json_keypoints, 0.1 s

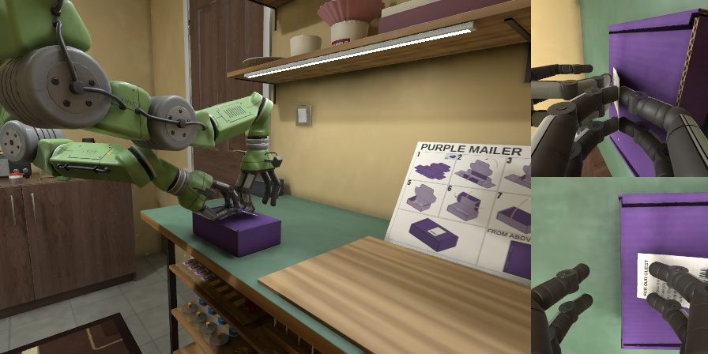R 552 -41 933, 3 -1 -100, -100 -5 -3, 60, tips 18 -38 147, 18 38 146, -18 38 146, -18 -38 147. L 456 -46 938, 87 4 -50, -50 -2 -87, 0, tips 18 3 145, 18 -6 146, -18 -5 145, -18 4 145. Base. Camera 57 -681 1136, 62 77 -16, 78 -63 1
{"right": {"points": [548.1, -40.6, 1053.2, 591.6, -39.4, 934.5, 512.0, -43.1, 932.0], "thumb": [18.4, -37.8, 146.7], "index": [18.4, 38.0, 146.4], "middle": [-18.4, 37.8, 146.3], "ring": [-18.4, -38.3, 146.8]}, "left": {"points": [352.0, -50.8, 997.7, 451.1, -46.4, 929.5, 461.0, -46.0, 946.9], "thumb": [18.3, 3.4, 145.0], "index": [18.4, -6.1, 145.7], "middle": [-18.4, -5.3, 145.1], "ring": [-18.4, 4.3, 144.9]}, "base": [0.0, 0.0, 0.000]}

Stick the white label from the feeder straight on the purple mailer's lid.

{"right": {"points": [546.6, -42.0, 1039.9, 590.5, -40.3, 921.2, 510.6, -44.1, 918.6], "thumb": [18.4, -37.9, 146.7], "index": [18.4, 38.3, 146.4], "middle": [-18.4, 38.1, 146.3]}, "left": {"points": [355.1, -51.2, 997.2, 454.1, -46.7, 928.7, 464.1, -46.3, 946.2], "thumb": [18.3, -23.1, 126.1], "index": [18.4, 33.2, 115.5], "middle": [-18.4, 32.5, 115.3], "ring": [-18.4, -32.3, 116.4]}, "base": [0.2, 0.0, 0.000]}
